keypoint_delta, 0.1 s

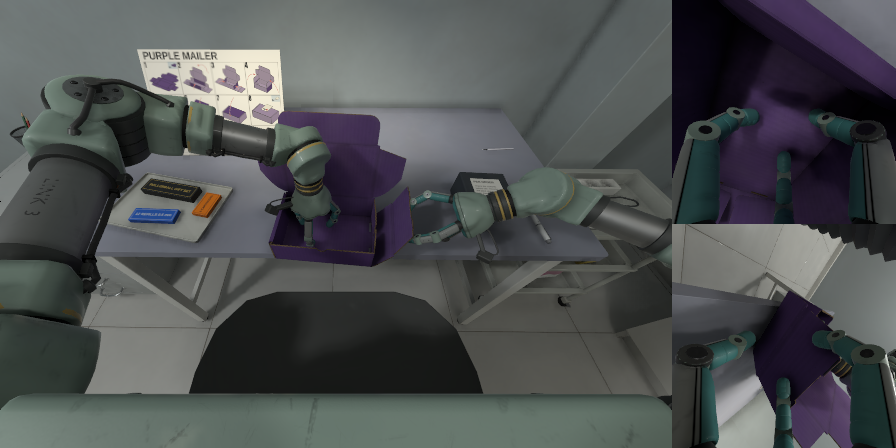R 177 451 328, -83 56 9, -56 -83 2, 73, tips 0 -45 146, 39 22 146, -39 21 146. L -56 524 380, 0 100 0, -80 0 60, 64, tips 0 40 147, 35 -20 146, -35 -20 146. Base. Head 0 53. Camera 1292, 0 80 60, 100 0 0

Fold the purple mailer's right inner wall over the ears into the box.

R461474518523517493503521503t500500500i500500500m498503501 L500508500496500502503501498t500501500i497497500m496498502 B500500500
